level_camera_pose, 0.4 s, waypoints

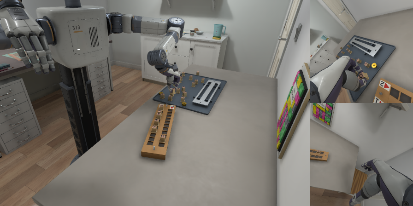R -310 172 512, 0 100 0, 73 0 -69, 96, tips 15 -12 123, 21 106 124, 4 106 125, -13 107 122, -28 104 102. L 100 465 941, 0 100 0, -75 0 -66, 5, tips 15 -34 124, 15 -61 125, 7 -45 63, -10 -42 56, -22 -42 51. Base. Camera 1434, 0 50 86, 100 -1 0
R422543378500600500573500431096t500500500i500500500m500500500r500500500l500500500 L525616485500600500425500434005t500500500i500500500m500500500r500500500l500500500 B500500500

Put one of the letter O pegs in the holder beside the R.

L512616451500600500404500473000t502484495i502514495
